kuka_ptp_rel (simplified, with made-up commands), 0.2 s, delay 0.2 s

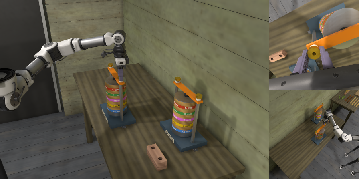R joints -45 101 79 81 80 102 163, 811 38 1080, 0 0 -100, 36 93 0, 29. Torso joints 665. Base. Camera 255 -1035 1673, 45 75 -49, 86 -52 0

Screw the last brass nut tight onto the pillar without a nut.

PTP_REL {A1 -0.01, A2 0.02, A3 0.02, A4 0.06, A5 -0.06, A6 -0.07, A7 -0.99}
GRIP(40.1)
